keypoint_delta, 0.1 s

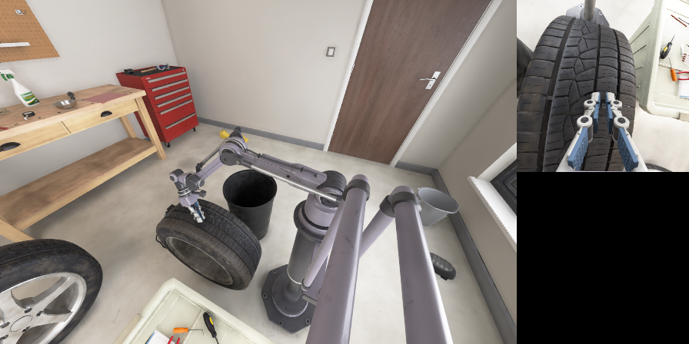R -287 718 503, 31 90 -30, -28 -21 -94, 9. Camera 1396, 0 64 76, 100 0 0

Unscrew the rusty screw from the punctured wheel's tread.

R500508501496500494500504510
